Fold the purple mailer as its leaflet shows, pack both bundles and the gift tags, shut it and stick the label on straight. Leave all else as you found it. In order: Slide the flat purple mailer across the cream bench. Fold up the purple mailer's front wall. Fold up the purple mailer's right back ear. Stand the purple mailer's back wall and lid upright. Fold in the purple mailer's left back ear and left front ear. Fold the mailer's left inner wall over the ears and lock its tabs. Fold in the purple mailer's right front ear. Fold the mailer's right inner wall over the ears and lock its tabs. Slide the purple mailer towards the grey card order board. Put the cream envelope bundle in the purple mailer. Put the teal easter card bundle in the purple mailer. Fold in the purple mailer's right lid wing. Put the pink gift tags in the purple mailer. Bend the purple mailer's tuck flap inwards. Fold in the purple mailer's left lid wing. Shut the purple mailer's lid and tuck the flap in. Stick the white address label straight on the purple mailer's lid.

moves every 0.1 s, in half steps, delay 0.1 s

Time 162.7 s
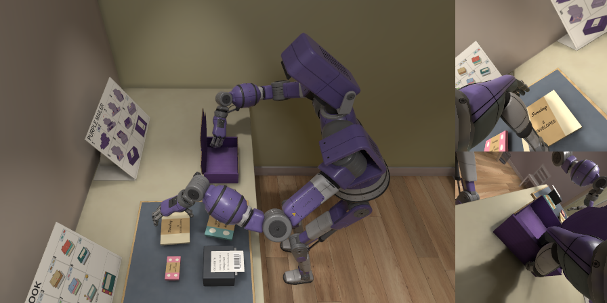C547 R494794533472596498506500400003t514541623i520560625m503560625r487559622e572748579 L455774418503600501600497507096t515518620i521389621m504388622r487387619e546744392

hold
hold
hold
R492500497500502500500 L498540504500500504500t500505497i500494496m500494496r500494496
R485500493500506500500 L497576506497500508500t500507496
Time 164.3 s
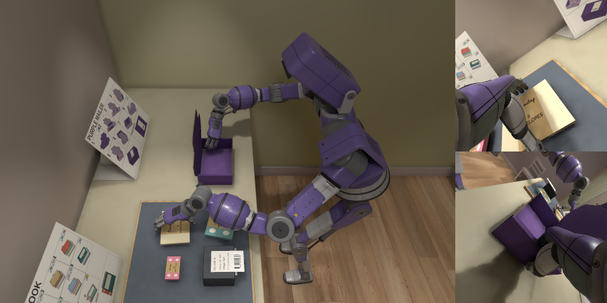C547 R488794531471596500498500400004t514541623i521559624m503560625r487560622e568749575 L455791419498600500600502508096t515524616i521383617m504382618r487382615e550750394

Lt500488507i500512507m500512507r500512507
Li500512506m500512505r500512505
Lt500493503i500504502m500505502r500504502
Lt500491503i500503501m500500499r500499500
Lt499481505i500507502m500501500r500502501
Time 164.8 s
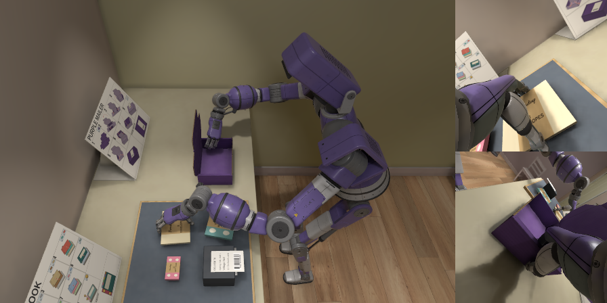C547 R488794531471596500498500400004t514541623i521559624m503560625r487560622e568749575 L455791419498600500600502508096t515517621i521391623m504392624r487392621e550750394

Lt500472505i500513503m501506500r500502501
Lt500472505i500515504m501508501r500504501
Lr501505501
Lm500508501
hold
Lr500503501
hold
L498492500
L500478500t499477504i500513503m500507501
L502446500t499479504i500512503m500506501
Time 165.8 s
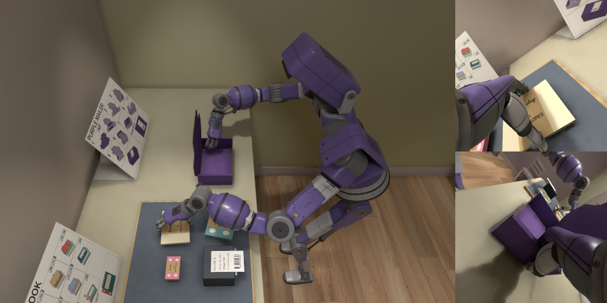C547 R488794531471596500498500400004t514541623i521559624m503560625r487560622e568749575 L455790419499600500600501508096t516513623i521392623m504392624r488392621e550750394

L509422507t499481504
Rt503525488i500487495m501494498 L532428523500502500500i500511503
L559452540500504500500
L580476552e528516478
L591486559500504498500t499476504i499513504m500507501
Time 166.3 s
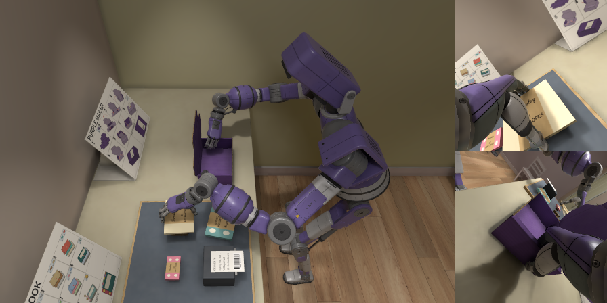C547 R488794531471596500498500400004t514541623i521560624m504560625r487560622e568749575 L466774426498600500600502506096t515514622i521392623m504392624r488392621e553749390

L597492563500504498500t500475504i499514504r500504501
L595492563500504498500m500508501
L592492565500504498500i500515504
R500502500 L586492566500504498500t499479504i500513503m500507501
L573496575500504498500t499482504i500511503m500506501r501503501
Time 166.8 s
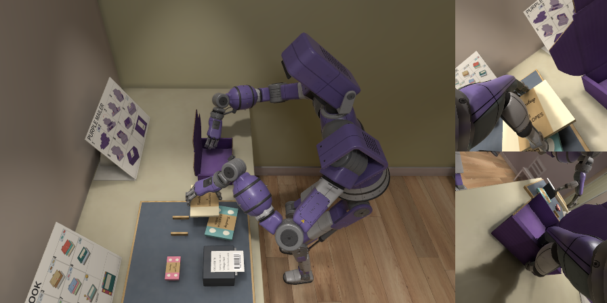C547 R488794531471596500498500400004t514541623i522560624m504560625r487560622e568749575 L490771443498600500600502503096t515513622i521392623m504392624r487392621e559756390

L554500585500504498500t499483504i500510503
R500502500500500498500 L531502599500504498500t499483504m500505501
L512504608500504498500t499482504
L502506611500504498500t500476504i500513503m500507501e464502585
L499506614500504500500t500475504r500504501e466496587
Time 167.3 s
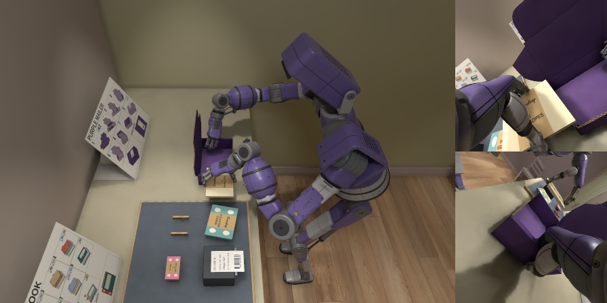C547 R488794531472596500499500400004t514541623i522560624m504560625r487560622e568749575 L498772469499600500600501499096t515514622i521392623m504392624r488392621e553760408

L498506610500504500500i500514503e465486577
L496508608500504500500t500475504i499514504m500508501e463480573
L492508592t500478504i499513504m500507501e474480566
L487510575502502500500t499480504i500512504r500503501e487488559
L482512561502502500500t499482504i500511503m501506501e491492549
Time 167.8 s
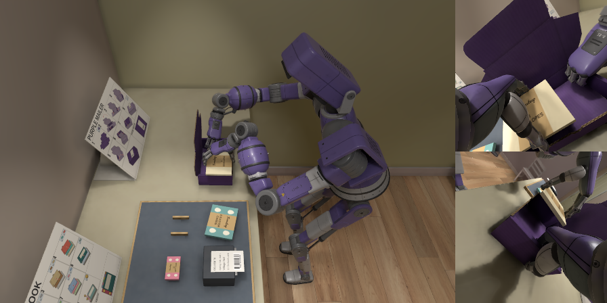C547 R488794531472596500499500400004t514541623i522560624m504560625r487560622e568749575 L497774492499600499600501497096t515513622i521392623m504392624r487392621e545755428

L479516548t499484504i500510503e494494540
L487520531t499484504i500509503m500505501e500498524
Rt504525488m500494498r500495498 L495530514t500484504m500504501r500502501
L500552502t500477504i500513503m500507501r500503501
L500570498t500475505i499514504r500504501
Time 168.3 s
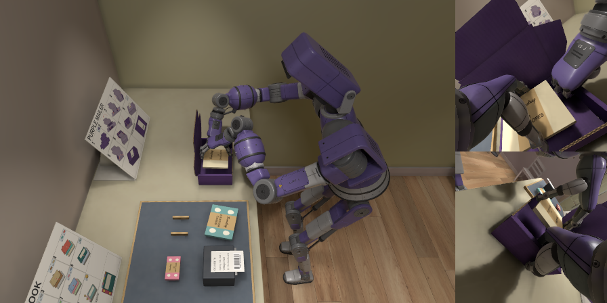C547 R488794531472596500499500400004t515541623i522560624m504560625r487560622e568749575 L494780501499600500600501496096t515514622i521392623m504392624r487392621e546756433

L500572498m500508501
L500566500i499514504
L500550500
L500532500
L500514500
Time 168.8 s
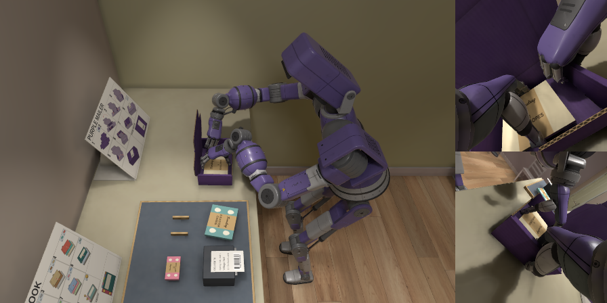C547 R488794531472596500499500400004t515541623i522560624m504560625r487560622e568749575 L494797501499600500600501496096t515514623i521392623m504393625r487393621e551761432

hold
L500504500
hold
L500500500500500500500
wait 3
Lt500479504i500512503m501507501r501503501
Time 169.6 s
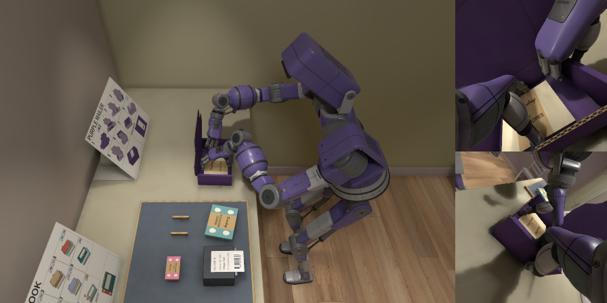C547 R488794531472596500499500400004t515541623i522560624m504560625r487560622e568749575 L494797501498600500600502496096t515514622i521392623m504393624r487393621e551761432

L500502500t500492502i500505501m500503500r500501500
L500504500500500498500t500501500i500499500m500499500r500499500
Li500499499m500499499r500499499
Lt500501499i500498499m500498499r500498499
Lt500502499i500500499m500498499r500498499
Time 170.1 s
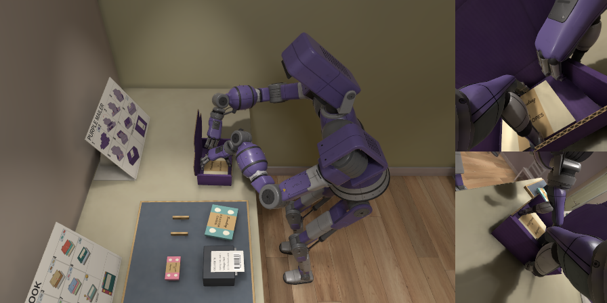C547 R488794531472596500499500400004t515541623i522560624m504560625r487559621e568749575 L494797501498600500600502496096t515515622i521390623m504392624r487391621e551761432

Li500498499
Lt500502499i500497498m500497499
Li500497497
Li500496496
L500502500m500497499
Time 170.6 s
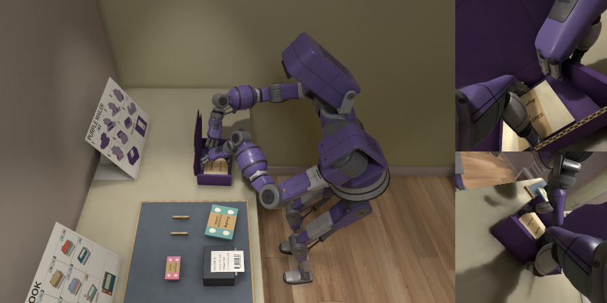C547 R488794531472596500499500400004t515541623i522560624m504560625r487559621e568749575 L494797501498600500600502496096t514515621i521389621m504391623r487389620e551761432

Lt501504498i500501500
L498500500t501503499i500499500m500497499r500500499
L500494500t501497501m500499500r500502501
L502484500t500491502i500501500m500501500
L502458500t500488503i500504501m500504501
L500434500t499492502i500503501r501504501
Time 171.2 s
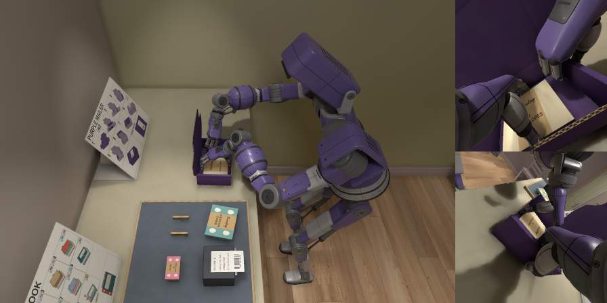C547 R487794531472596500499500400004t515541623i522560624m504560625r487559621e568749575 L494793501499600500600501496096t515511622i521388620m504389623r487389620e550760432

L500420500t499494502
L502418498m500505501
L511430469500502500500r500503501e482484476
L523450430500504500500t499494501i500499500r500502501e494496437
L521470402500506500500t499496501m500503501e503500406
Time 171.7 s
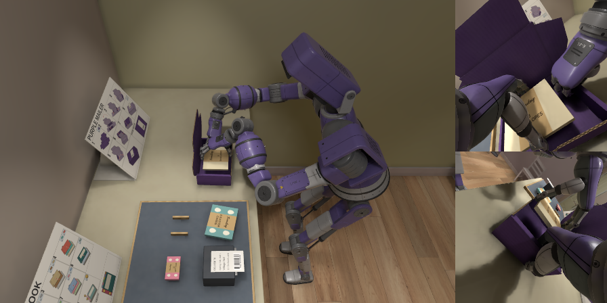C547 R488794531472596500499500400004t515541623i522560624m504560625r487559621e568749575 L495776497498600501600502495096t515513622i521389620m504390623r487391621e546756427

L514486393498508500500t499497500m500502500e504490390
L506496392498506498500t499499500i500499499m501501500e512488387
L504498392500506498500t499500500i500498499e526490392
L504498392500506498500m501503500e536490397
L504498394498506500500t499497501i500501500m500504501
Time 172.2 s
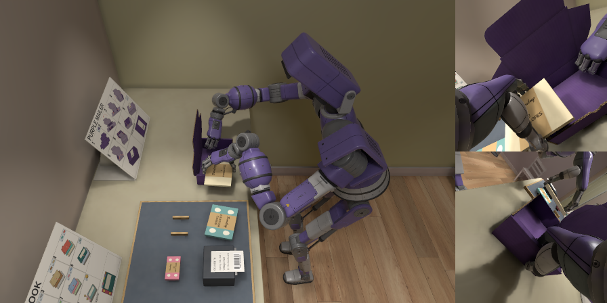C547 R488794531472596500499500400004t515541623i522560624m504560625r487559621e568749575 L498773469498600501599502489096t515514622i521387619m504390623r487391621e551754399

L504498394498506500500t499495502m500503501
L504496394500506500500t499494502r500501500
L504496394500506500500t499494502e560476413
Rm500495499 L504498394500506500500
L504498394500506500500t499496501
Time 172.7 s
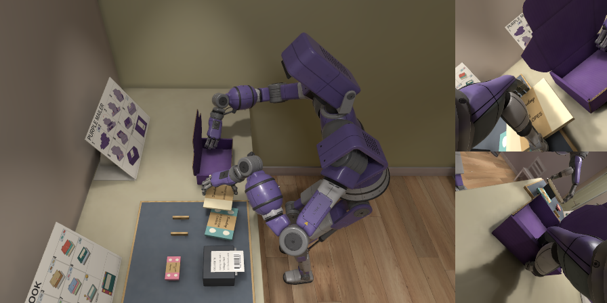C547 R488794531472596500499500400004t515541623i522560624m504560625r487559621e568749575 L500772439498600501598502483096t514513622i521388619m504390624r487391621e566748375

L504496394500506500500t499497500i500499500m500502500
L502498430t500498500
L501498470m500503500r501500500
Lt500497501m500504501
Lt500496501
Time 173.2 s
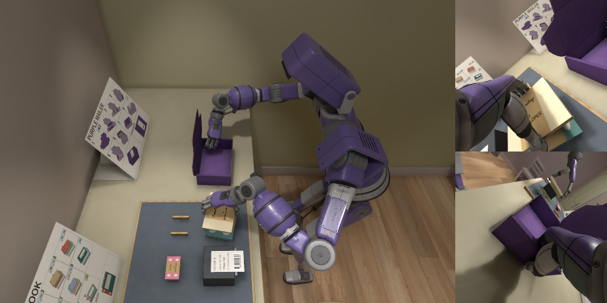C547 R488794531472596500499500400004t515541623i522560624m503560626r487559621e568749575 L500771424498600501598502480096t514513622i521387619m504390623r488391621e575740364

Rt502521490i499489495m500496498r501497499 L500502502t500496501i500501500m500503501
Rt501509496i500495498m500498499r500499500 L502522502t500498500m500501500
Rt500499500i500501500m500501500r500501500 L504546504t500501500i500499500m500500499
L503560506t500502499i500498499m500499499r500499499
Rt500498500i500502500m500502500r500502500 L503560506t500503499i500497499m500498499r500498499
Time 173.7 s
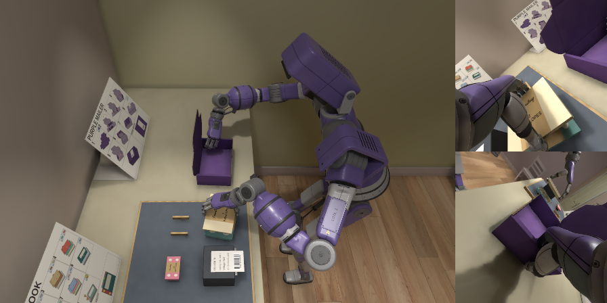C547 R488794531472596500499500400007t515539623i522561625m503561626r487560622e568749575 L501777424498600501598502480096t514514621i521387619m504389623r488391621e577743365

Rt500498500i500502500m500502500r500502500 L504550504t500505497i500496497m500495497r500495497
Rt500495500i500504500m500505500r500505500 L502538502t500507497i500496498m500495497r500493496
R498496498t500487501i500510501m500509500r500509500 L500532500i500498499
R499492494t500482501i500516501m501513500r501510500 L500530500i500501501
Rt500484501r501510500 L500520500t501502499
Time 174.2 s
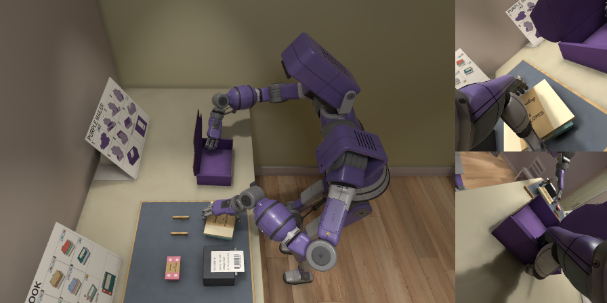C547 R487793530472596500498500400029t515527624i522572625m503571626r487570622e568749575 L501790425498600501598502480096t514521618i521383617m504384620r488383616e580747367

Rt500490500i499506500m501506499r500508500
Ri499500500r500505500 L500500500
Ri500498500
Rt500499500i500498500
hold
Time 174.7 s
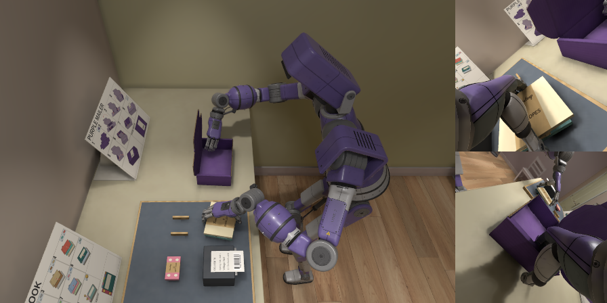C547 R487793530472596500498500400044t515517624i521577626m504577625r488577622e567749575 L501790425498600501598502480096t515522618i521384618m504384620r488383616e580747367

R502500500
R502498500 L500498500
R502498500
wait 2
Lt500498501m500502501r499503501
Lt500493504i500506504m500507504r499508505
Lt500488506i500511507m500512506r500513505
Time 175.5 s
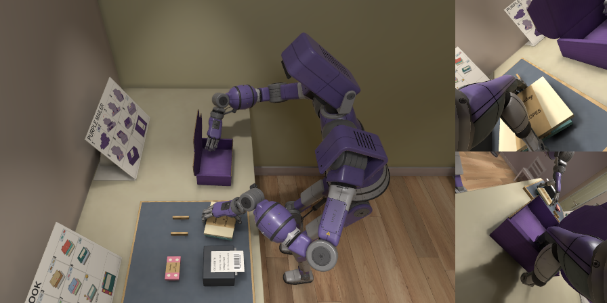C547 R488793530472596500498500400044t515517624i521577626m504577625r488577622e568749575 L501790425498600501598502480096t515520619i521385619m504386621r487386618e580747367

Li500511506m500512504r500512504
Lt500495502i500502501m500499500r500503502
Lt500486503i500506501m500497498r500499501
Lt500477505i500511503m500500499r500498500
Lt500475504i500514504m500505500r500504501
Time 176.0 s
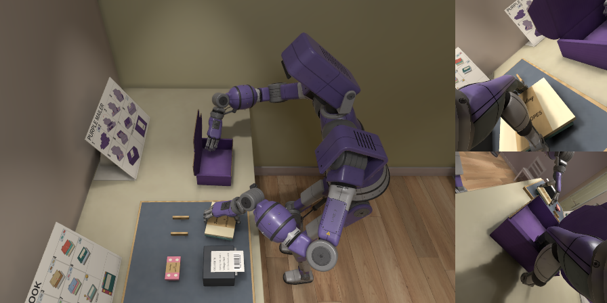C547 R488793530472596500498500400044t515517624i521577626m504577625r488577622e568749575 L501790425498600501598502480096t516515622i521389621m504391623r487391621e580747367

Lt499479503i500514504r500507502
Lt499479503i500515504m500506501
hold
Li500514504
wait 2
R502482496 L500494500
R505460492 L500482500
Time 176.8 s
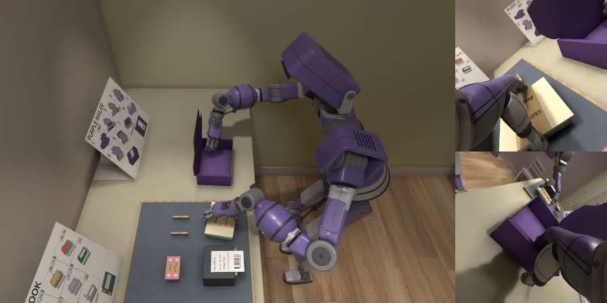C547 R488791530472596500498500400044t515517624i521577626m504577625r488577622e568749576 L501789425498600501598502480096t516511623i521390621m504392623r487392621e580747367

R507434493 L498452502t498481503m500507502r501507502
R511420495 L499424508
R508434503490508495500 L499428534
R503464512479516488500 L496452568500496498500
R498484520473522483500 L495478596500494498500t497481503i500515505m500506501e431538570
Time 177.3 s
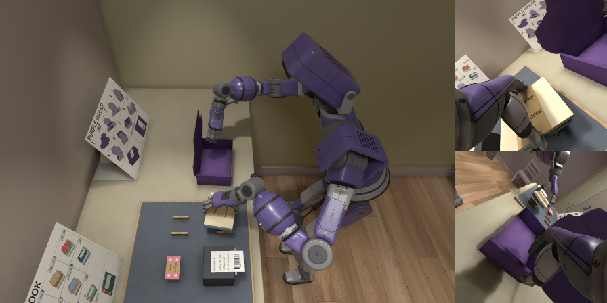C547 R490776529476597495493493400044t515517624i521577626m504577625r488577622e568744579 L501776432498600501598502481096t516511623i521389621m504392624r487392621e572747370

R496486522471524483500 L494488612498494500500e428540586
R498486520471524483500 L493494616498494500500e431538596
R500486520471522483500 L494496614500494500500e438532601
R500488520471524483500 L496496614500494500500e444524603
R498486520471524483500 L494496612500492502500e450516604
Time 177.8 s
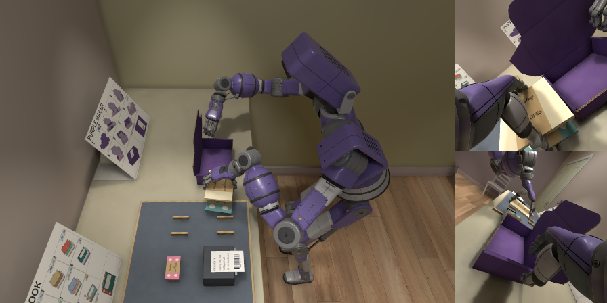C547 R490772534487596474469471409044t515517624i521577626m504577625r488577622e571745581 L499774461499600500599501487096t515512623i521389621m504392624r487392621e555756395

R498486518471524483500 L494496614500492502500e456510608
R498488520471522483500 L496498614500494500500e462502609
R500488520473522483500 L494498612500494500500e470496604
R500486518473524483500 L490502608t497481503m501506501e477490600
R502488518471524483500 L483508597502498500500e484488587
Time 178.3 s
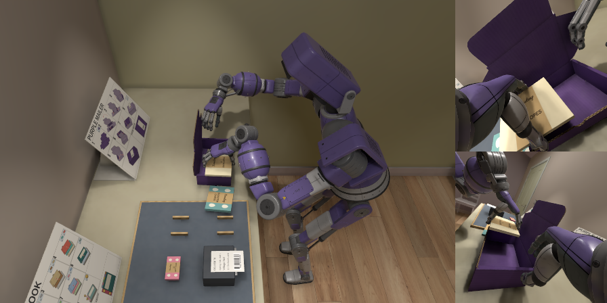C547 R490768539494586450444456430044t515517624i521577626m504577625r488577622e576747582 L497774494499600500600501493096t515512623i521389621m504392624r488392621e545756424

R502488518471522483500 L476516586502498500500e489486575
R500488518473522483500 L481522556
R500488518473524483500 L492530525
R500490518471524483500 L498548504
R501488516473522485500 L500564498
